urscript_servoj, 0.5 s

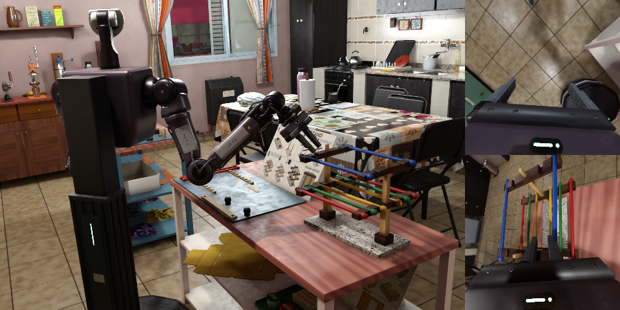R joints -11 19 68 119 31 -94 35, 163 -720 320, 6 -67 -74, -77 44 -45, 21. L joints -2 -2 39 104 -5 -92 -34, 386 462 66, 13 9 -99, 0 -100 -9, 110. Torso joints 743. Base. Camera -1305 -993 725, 89 35 -27, 35 -93 -5
servoj([-0.1856, 0.3384, 1.1933, 2.0799, 0.5472, -1.6422, 0.6124]) # right
rq_move(207) # right
servoj([-0.0272, -0.0428, 0.6772, 1.8125, -0.0804, -1.6115, -0.5997]) # left
rq_move(0) # left
set_torso([0.743])
set_base([0.000, 0.000, 0.0000])

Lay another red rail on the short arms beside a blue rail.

servoj([-0.2310, 0.3357, 0.9001, 2.1741, 0.5011, -1.6464, 0.7526]) # right
servoj([-0.0276, -0.0435, 0.6780, 1.8124, -0.0806, -1.6107, -0.6003]) # left
set_base([0.000, 0.000, -0.0001])
